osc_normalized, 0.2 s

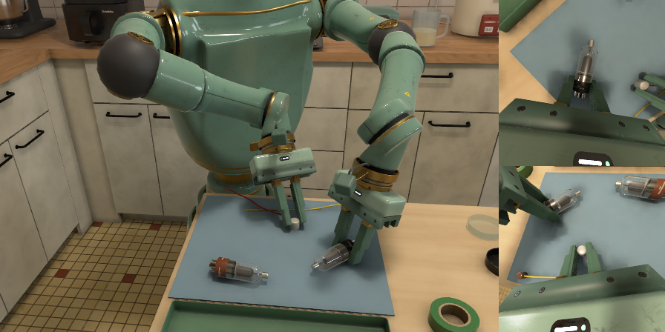R 489 -121 19, 65 -14 -74, -22 -98 -1, 17. L 602 -92 15, 1 -28 -96, -100 -7 1, 29. Camera 1011 -487 484, -77 41 -49, 48 88 -2

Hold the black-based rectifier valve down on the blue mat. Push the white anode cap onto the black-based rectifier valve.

[-0.030, -0.046, 0.051, 0.069, 0.053, -0.049, 1.00, 0.000, 0.000, 0.000, 0.000, 0.000, 0.000, 0.98]
